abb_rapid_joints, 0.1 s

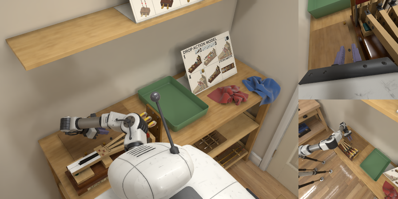R joints 39 104 -115 84 -107 105 135, 804 -184 954, -7 -77 -63, -100 8 2, 22. Torso joints 669. Base. Camera -117 219 2093, 59 -44 -68, -59 -81 1
MoveAbsJ [38.7,104.0,-115.0,83.9,-107.5,104.9,135.2], vmax, fine, tool0;
g_MoveTo 21.8;
Set_torso [669.4];
Set_base [0.0,0.0,0.0];

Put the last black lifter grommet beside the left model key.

MoveAbsJ [34.0,101.8,-118.9,77.3,-104.8,103.8,137.6], vmax, fine, tool0;
